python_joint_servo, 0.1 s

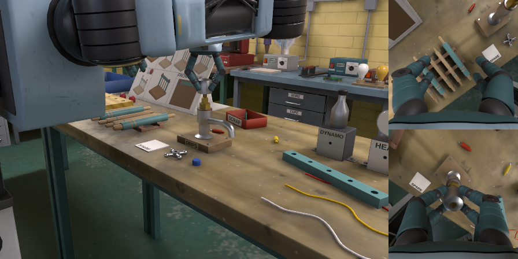R joints 96 24 -84 97 -84 98 -62, 445 -39 1025, 0 -1 -100, 71 -70 0, 16, tips 19 -16 130, 19 16 130, -19 17 130, -19 -16 130. L joints 95 79 -77 135 95 -79 110, 403 209 1049, 32 -25 -91, -62 -79 0, 81, tips 18 48 131, 19 -48 131, -19 -48 131, -19 48 131. Torso joints 684. Base. Camera -170 -652 1174, 65 69 -30, 73 -68 1
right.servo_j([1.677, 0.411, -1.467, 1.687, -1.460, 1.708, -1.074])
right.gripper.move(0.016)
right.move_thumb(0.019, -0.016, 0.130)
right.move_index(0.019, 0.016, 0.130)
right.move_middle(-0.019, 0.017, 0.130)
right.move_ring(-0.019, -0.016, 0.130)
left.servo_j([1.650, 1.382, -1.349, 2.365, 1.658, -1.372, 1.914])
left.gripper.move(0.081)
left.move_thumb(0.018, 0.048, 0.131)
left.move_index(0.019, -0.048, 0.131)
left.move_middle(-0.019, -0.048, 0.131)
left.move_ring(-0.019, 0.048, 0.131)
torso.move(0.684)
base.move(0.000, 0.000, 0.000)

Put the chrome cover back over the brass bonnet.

right.servo_j([1.659, 0.416, -1.477, 1.698, -1.479, 1.686, -1.071])
right.gripper.move(0.001)
right.move_thumb(0.018, -0.010, 0.128)
right.move_index(0.019, 0.005, 0.126)
right.move_middle(-0.019, 0.006, 0.126)
right.move_ring(-0.019, -0.005, 0.126)
left.servo_j([1.650, 1.383, -1.349, 2.365, 1.658, -1.371, 1.913])
left.move_thumb(0.018, 0.049, 0.131)
left.move_index(0.019, -0.049, 0.131)
left.move_middle(-0.019, -0.049, 0.131)
